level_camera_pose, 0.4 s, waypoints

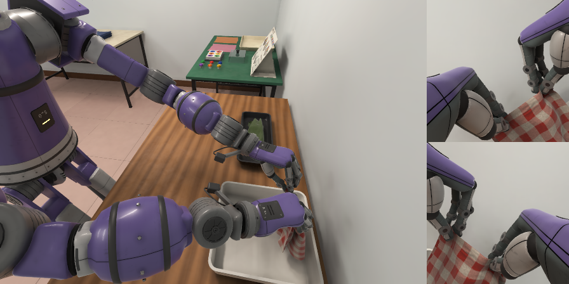R 183 425 226, 57 81 16, 80 -59 11, 0, tips 14 41 124, 21 51 126, 2 50 124, -13 47 122. L 198 427 313, 48 81 -34, -72 59 37, 0, tips 17 -36 125, 21 -49 125, 8 -49 125, -12 -47 122. Base. Camera 1395, 0 66 75, 100 0 0
R546606307557581516580441511000t500500500i500500500m500500500r500500500 L549607328548581466428559537000t500500500i500500500m500500500r500500500 B500500500

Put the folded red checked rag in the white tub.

R529632309534593513593465512000t506537478i497475487m502491495 L533632331527593477416535542000t503460478i497524487m498510494
